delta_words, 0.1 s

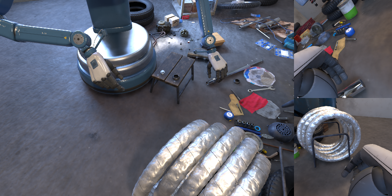R -154 665 665, 55 83 7, 17 -2 -99, 39, tips 21 24 176, 21 108 178, 9 61 105, -14 57 94, -30 55 84. L 468 956 983, 8 100 -6, -46 9 88, 44, tips 21 -34 177, 29 -99 178, 6 -99 178, -18 -100 173, -39 -103 155. Camera 1002, -2 77 64, 100 3 0

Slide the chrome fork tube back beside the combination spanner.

R left 22 up 4 near 12 cw 1 open 1t500500500i500500500m500500500r500501499l500500499 L right 0 open 1t500500500i500500500r500500500l500500500
